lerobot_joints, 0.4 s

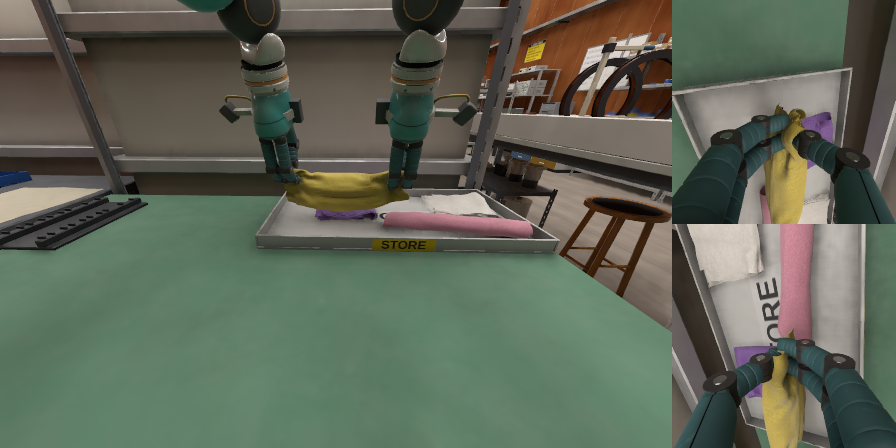R joints 104 41 -97 80 84 -65 -107, 608 -110 98, 37 -7 -93, -91 15 -37, 0, tips 0 -9 146, 12 2 146, -12 4 148. L joints 108 37 -107 69 -80 52 44, 639 83 99, 36 -7 -93, 92 -16 37, 0, tips 0 11 145, 12 -3 146, -12 -2 147. Torso joints 484. Base. Head 0 26. Camera 200 0 211, 90 0 -44, 0 -100 0
{"right_j1.pos": 103.6, "right_j2.pos": 41.3, "right_j3.pos": -96.5, "right_j4.pos": 79.6, "right_j5.pos": 83.8, "right_j6.pos": -65.2, "right_j7.pos": -106.7, "right_grip.pos": 0, "right_thumb_x.pos": 0.0, "right_thumb_y.pos": -8.6, "right_thumb_z.pos": 145.9, "right_index_x.pos": 11.5, "right_index_y.pos": 1.7, "right_index_z.pos": 145.9, "right_middle_x.pos": -11.5, "right_middle_y.pos": 4.3, "right_middle_z.pos": 147.8, "left_j1.pos": 108.4, "left_j2.pos": 36.6, "left_j3.pos": -106.6, "left_j4.pos": 69.1, "left_j5.pos": -79.8, "left_j6.pos": 52.4, "left_j7.pos": 44.2, "left_grip.pos": 0, "left_thumb_x.pos": 0.0, "left_thumb_y.pos": 10.8, "left_thumb_z.pos": 144.9, "left_index_x.pos": 11.5, "left_index_y.pos": -2.8, "left_index_z.pos": 145.7, "left_middle_x.pos": -11.5, "left_middle_y.pos": -2.3, "left_middle_z.pos": 146.7, "t1.pos": 483.6, "forward.pos": 0.0, "left.pos": 0.0, "turn_left.pos": 0.0, "pan.pos": -0.1, "tilt.pos": 25.8}

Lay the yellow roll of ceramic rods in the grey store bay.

{"right_j1.pos": 101.6, "right_j2.pos": 39.2, "right_j3.pos": -96.7, "right_j4.pos": 75.7, "right_j5.pos": 82.1, "right_j6.pos": -63.2, "right_j7.pos": -107.8, "right_grip.pos": 0, "right_thumb_x.pos": 0.0, "right_thumb_y.pos": 16.0, "right_thumb_z.pos": 132.1, "right_index_x.pos": 11.5, "right_index_y.pos": -14.7, "right_index_z.pos": 137.1, "right_middle_x.pos": -11.5, "right_middle_y.pos": -17.3, "right_middle_z.pos": 136.6, "left_j1.pos": 105.8, "left_j2.pos": 34.5, "left_j3.pos": -106.3, "left_j4.pos": 64.5, "left_j5.pos": -80.2, "left_j6.pos": 50.8, "left_j7.pos": 42.2, "left_grip.pos": 0, "left_thumb_x.pos": 0.0, "left_thumb_y.pos": -11.3, "left_thumb_z.pos": 133.2, "left_index_x.pos": 11.5, "left_index_y.pos": 12.7, "left_index_z.pos": 137.0, "left_middle_x.pos": -11.5, "left_middle_y.pos": 16.5, "left_middle_z.pos": 136.6, "t1.pos": 483.6, "forward.pos": -0.1, "left.pos": 0.0, "turn_left.pos": 0.0, "pan.pos": -0.2, "tilt.pos": 25.9}
